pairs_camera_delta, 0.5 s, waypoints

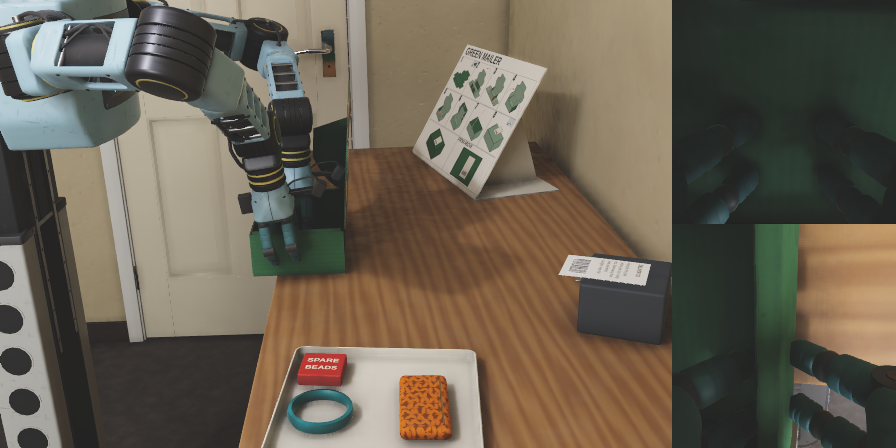R -84 53 1316, 18 87 45, 2 45 -89, 3, tips 19 -10 128, 19 9 127, -19 9 127, -19 -11 128. L -68 16 1471, 5 94 34, 0 34 -94, 34, tips 18 26 131, 19 -24 131, -19 -24 131, -19 30 131. Base. Camera 534, -5 -94 -34

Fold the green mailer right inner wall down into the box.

R: position x=+1 y=-6 z=-2 rotation rx=+2.9 ry=-0.5 rz=-0.4 grip=-3 thumb thumb_x=+0 thumb_y=+15 thumb_z=-8 index index_x=+0 index_y=-19 index_z=-10 middle middle_x=+0 middle_y=-18 middle_z=-10 ring ring_x=+0 ring_y=+26 ring_z=-17 | L: position x=+0 y=+11 z=+7 rotation rx=+0.8 ry=-0.3 rz=-0.1 grip=+3 thumb thumb_x=+0 thumb_y=+1 thumb_z=+1 index index_x=+0 index_y=-2 index_z=+1 middle middle_x=+0 middle_y=-1 middle_z=+1 ring ring_x=+0 ring_y=-3 ring_z=+1 | base forward=+0 left=+0 turn_left=+0.0
